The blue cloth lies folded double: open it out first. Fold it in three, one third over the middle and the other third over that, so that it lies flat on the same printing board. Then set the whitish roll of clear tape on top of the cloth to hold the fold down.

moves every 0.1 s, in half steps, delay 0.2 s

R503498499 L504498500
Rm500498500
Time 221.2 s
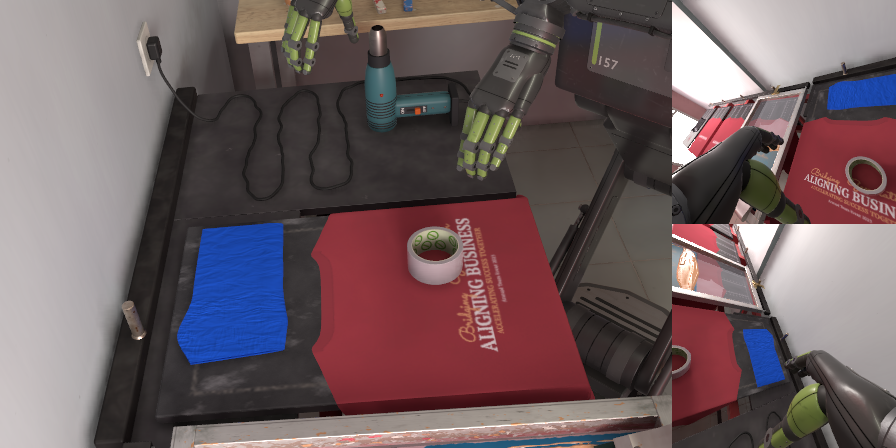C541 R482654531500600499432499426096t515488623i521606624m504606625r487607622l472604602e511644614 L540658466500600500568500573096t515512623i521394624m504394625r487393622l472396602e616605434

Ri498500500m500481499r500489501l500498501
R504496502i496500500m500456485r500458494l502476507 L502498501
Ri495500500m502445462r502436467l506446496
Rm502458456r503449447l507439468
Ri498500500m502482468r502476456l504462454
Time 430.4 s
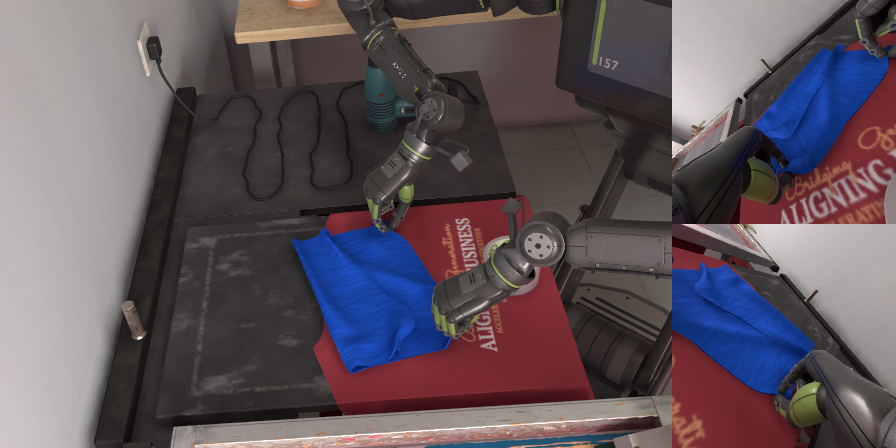C541 R503729505496600498410496457000t516541622i516557624m507545562r490543556l478542551e499662586 L526729445493600499600507506000t516460622i516442624m507456566r490459558l478459553e625668421

Lt501492497m500499498
Rt501507498 Li502511497r499499499
R504498502 L504500500t501491497r499499499
R504492502 L504494500
R502484501i502490497 L503486499i502511496
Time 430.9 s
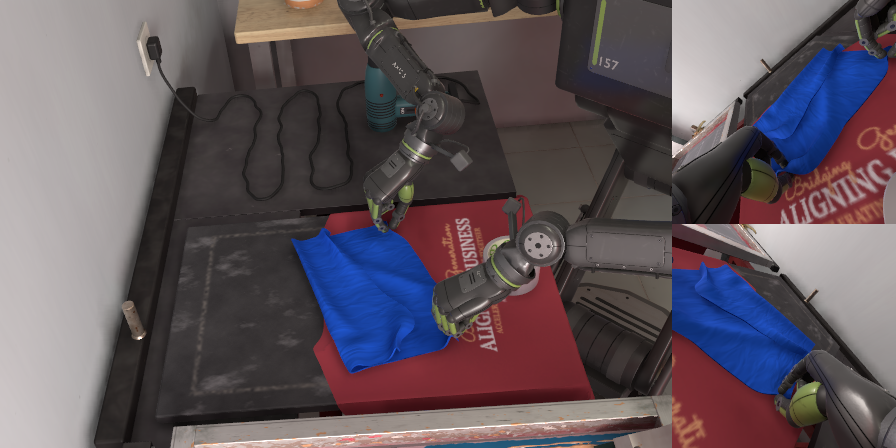C541 R503729505496600498410496457000t516542622i516557624m507545562r490543556l478542551e499662586 L526729445493600499600507506000t516460623i516443624m507455563r490458556l478458551e625668421

R498474499 L499476497i502511496r500499500
R495468497t501508497 L495466497t501490496
R493466497i501493498 L492466498
R495478497 L496478500i501511496
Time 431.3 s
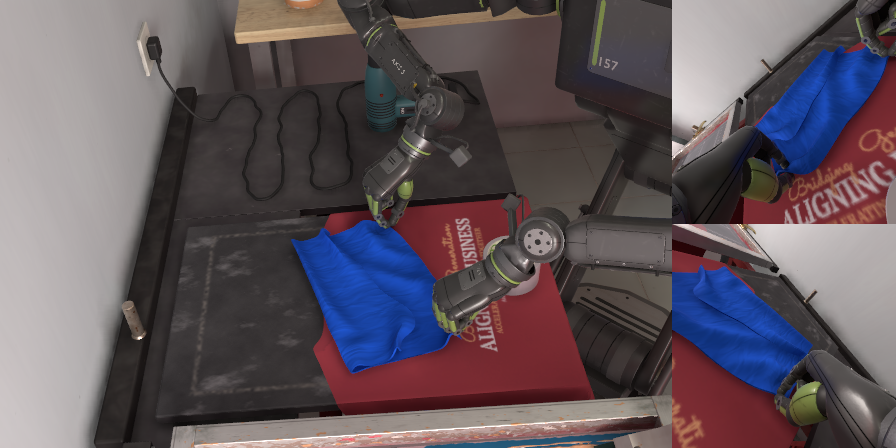C541 R503726505497600499410496457000t516543622i517554623m507545562r490543556l478542551e498660587 L526726445494600499600506507000t516460623i517443625m507455563r490457556l478458551e624665420

Rt499498502i499502502m500499512r500497510l501497509
Ri499502502 L503498499
Rt499499502i499500502 L503498499
Rt500502501i500497501
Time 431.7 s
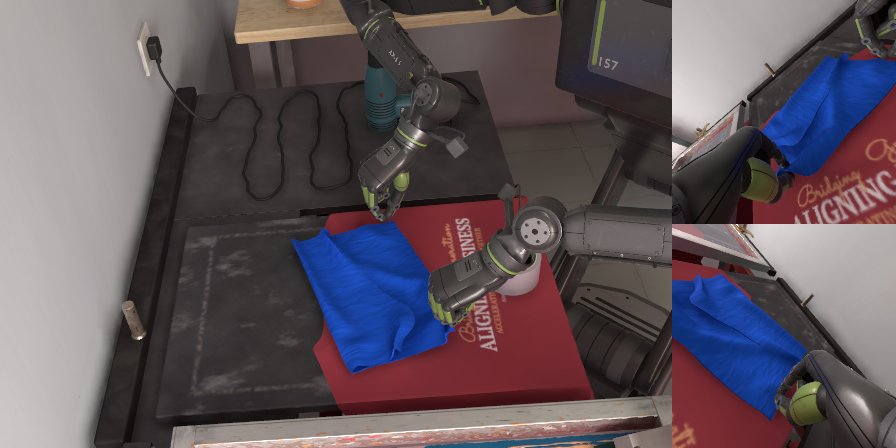C541 R502722505497600499410496457000t516541623i517555625m507543568r490541561l479539555e498659587 L525722445494600499600506506000t516460623i516443624m507455563r490457556l478458551e623664420

Rt500502500i501495500
Rt500507498i501492497m500500499r500500499l500501499
Rt501513496i502486495m500500497r500500497l500500498
Rt501511497i502491497l501500497
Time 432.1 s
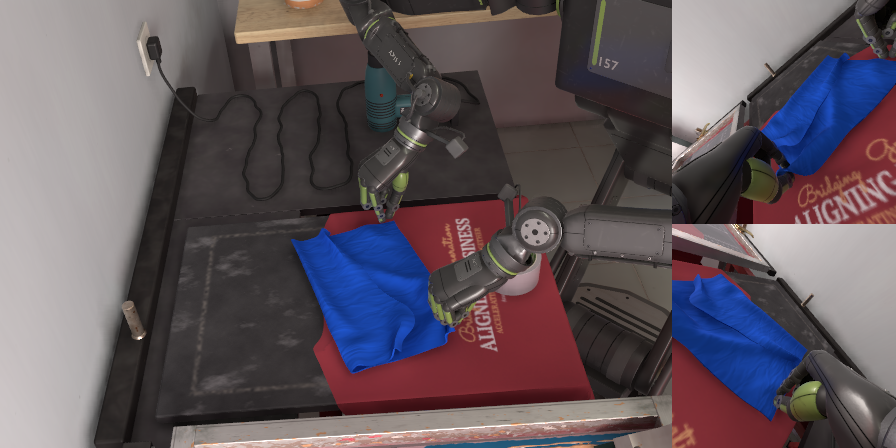C541 R502722505497600499410496457000t515541625i516554626m507544574r490540566l479539560e498659587 L525722445494600499600506506000t516460623i516443624m507455563r490457556l478458551e624664420

Rt500503499i500500501m500500497r500500497l501500497
Rt500502499r500501499l500501499
Rt500504498i500498499m500500501r500501501l500501501
Rt501506498i501494498m500499500r500501500l500501500
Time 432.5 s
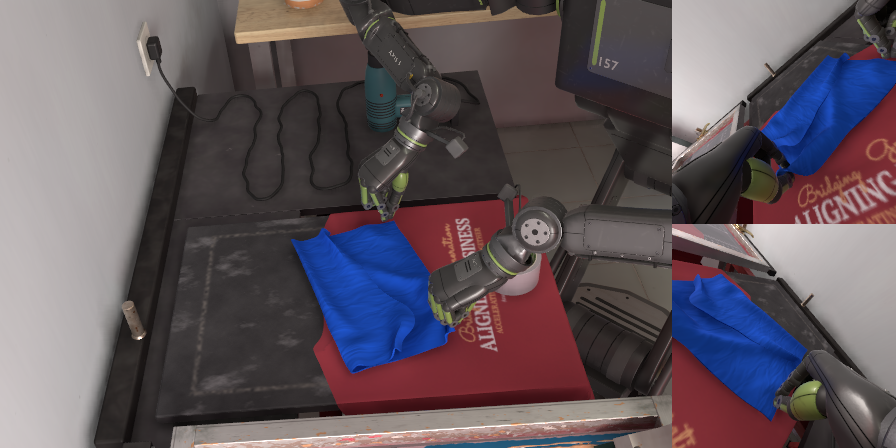C541 R502722505497600499410496457000t515541625i517552626m507544571r490540563l479539557e498659587 L525722445494600499600506506000t516460623i516443624m507455563r490457556l478458551e624664420

R503498499t501503499i501497499
R503500497t500491500i499509501m500500501r500500501l500500501
R502500496t500478501i498521501m500500503r500500502l500499502
R502502496t500475500i498524500l500499503
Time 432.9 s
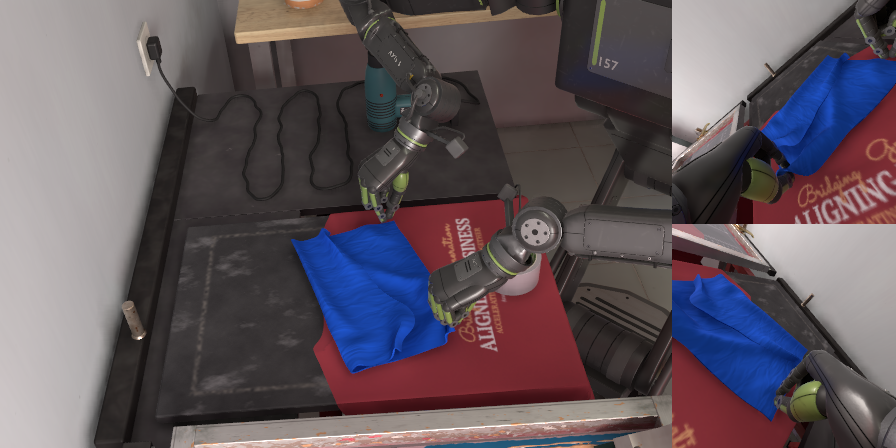C541 R502722505497600499410496457000t515540624i517554626m507543571r490541563l479540557e498660587 L525722445494600499600506506000t516460623i516443624m507455563r490457556l478458551e624664420

R504502495m500500502r500500502l500500501
R504502495l500500501
Rr500499501
R503498499
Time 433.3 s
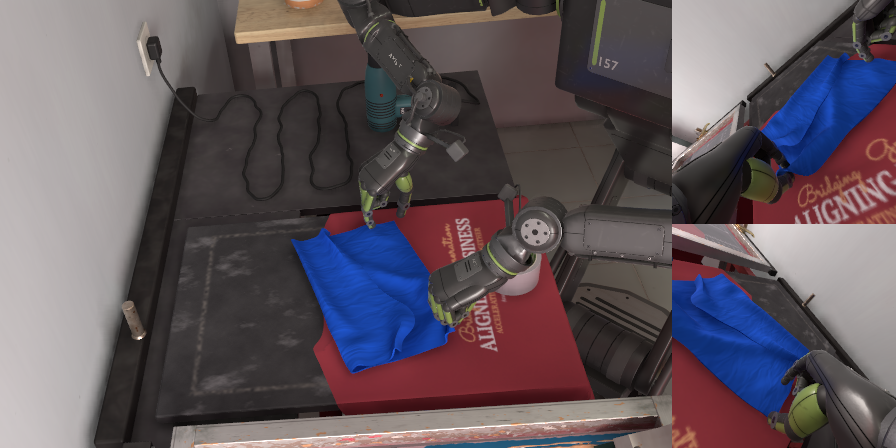C541 R502723504497600499410496457029t515516624i515577626m507543574r490541565l478539559e498660586 L525722445494600499600506506000t516460623i516443624m507455563r490457556l478458551e624664420

Rt500501500
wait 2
R503502499
R503512499500502500500
R502520501
R502518501500502500500
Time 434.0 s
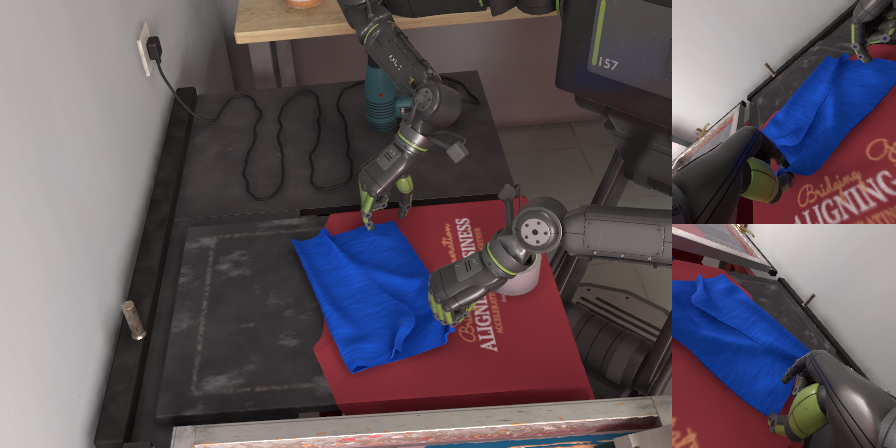C541 R502724503497600499410496457029t515517624i515578626m507543574r490540566l478539560e498660586 L525722445494600499600506506000t516460623i516443624m507455563r490457556l478458551e624664420

R504514502
R502508501
R503504499
R503504499
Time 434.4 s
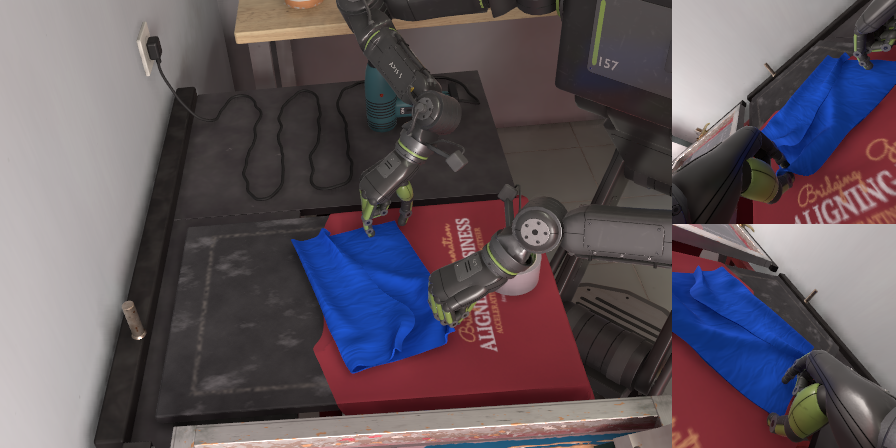C541 R502728504497600499409497458029t515517624i515578626m507543574r490540566l478539560e498663585 L525722445494600499600506506000t516460623i516443624m507455563r490457556l478458551e624664420

hold
Ri500500499 L502498501
R502502501501500498500
hold
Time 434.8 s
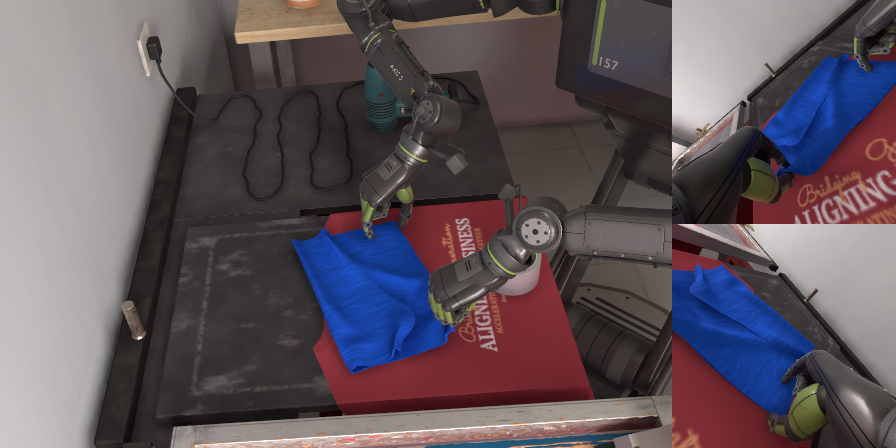C541 R502729503497600499409496458028t515517624i515577626m507543574r490540566l478539560e498663585 L525722445494600499600506506000t516460623i516443624m507455563r490457556l478458551e624664420

hold
Ri501500501
Rt501503500i501498501
Rt501508499i501493500m500500499r500500498l501500498
R504502500t501514498i501487498m500500497r500500497
Rt501515497i502485497l501501497
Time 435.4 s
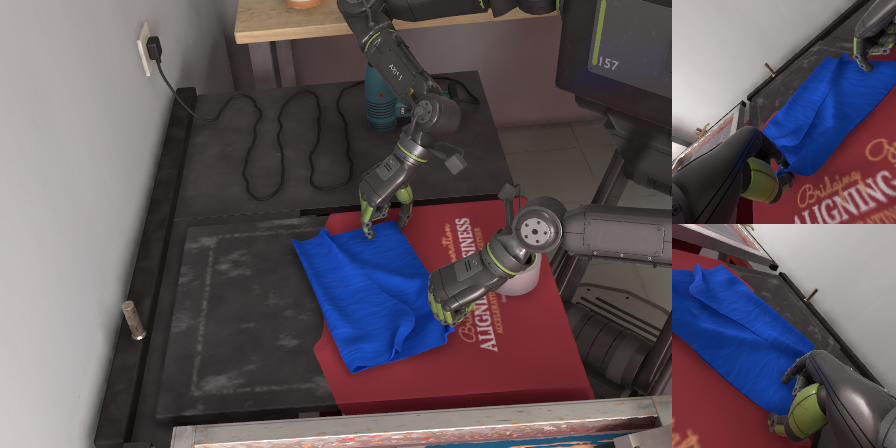C541 R501729503497600499409497458026t515519624i515576625m507543574r490540566l478539559e498663585 L525722445494600499600506506000t516460623i516443624m507455563r490457556l478458551e623664420

Rt500512498i501486498m500500497r500500497
R505502503t500508498i501490498m500500497r500500497l501500498
R504502502t500506499i500493499m500500497r500500497l500500498
Rt500503500m500500497r500500497l500500498
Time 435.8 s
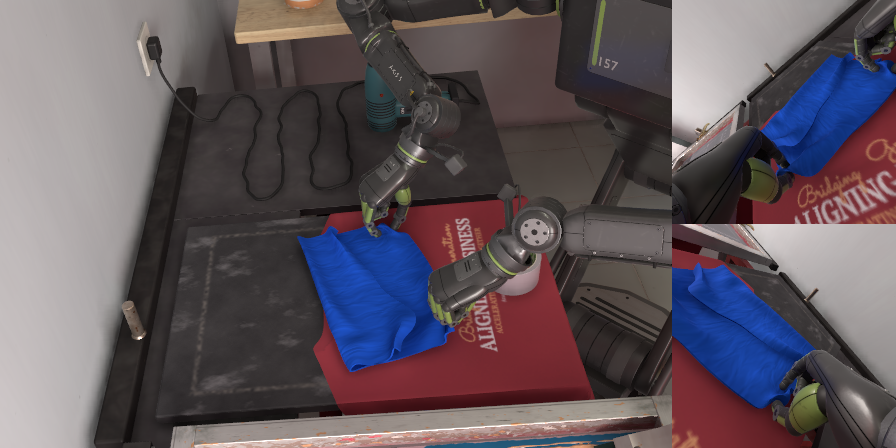C541 R502729503497600499409497458004t516534622i516563623m507543570r490540562l479540556e498663584 L525722445494600499600506506000t516460623i516443624m507455563r490457556l478458551e623664420

R504502502t500499501i500499500m500500497l500500498
R505504503t500497502i500500501m500500497r500501497l500501498
Ri500501501m500501498r500501499
Rt499497501m500501500r499502500
